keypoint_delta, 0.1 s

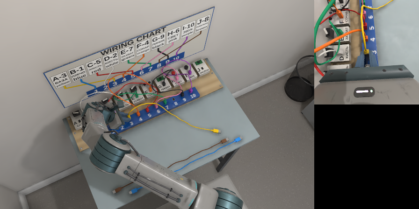R -126 1299 557, 52 81 26, 45 0 -90, 14. Base. Camera 1358, 1 90 43, 100 -1 0

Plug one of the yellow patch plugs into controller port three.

R500511500506500488494500512 B500500500
